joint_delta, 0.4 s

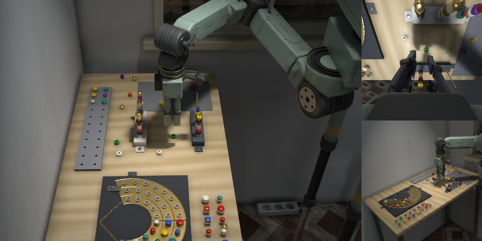R joints 68 105 -76 118 -70 95 -126, 627 -39 898, -1 0 -100, 0 -100 0, 27. Torso joints 581. Camera 652 953 1731, -4 -76 -65, -100 3 2

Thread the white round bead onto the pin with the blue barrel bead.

R399485424465445449552500
